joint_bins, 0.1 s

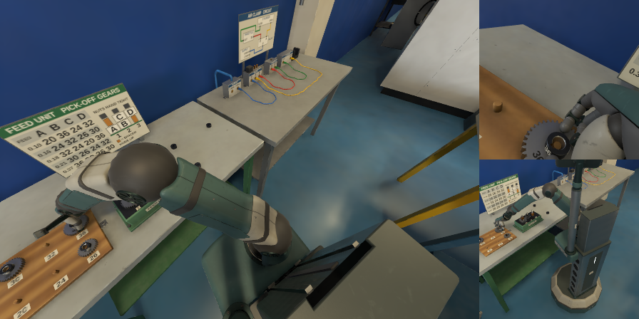R joints -51 38 90 9 33, 469 546 861, -15 33 -93, 91 42 0, 19, tips 17 23 106, 17 71 108, 6 44 74. Torso joints 516. Base. Camera 4 133 1462, 53 -33 -78, -53 -85 0

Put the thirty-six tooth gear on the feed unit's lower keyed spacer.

128 127 132 121 138 53 128 128 128 128 128 128 128 128 128 128 128 128 128
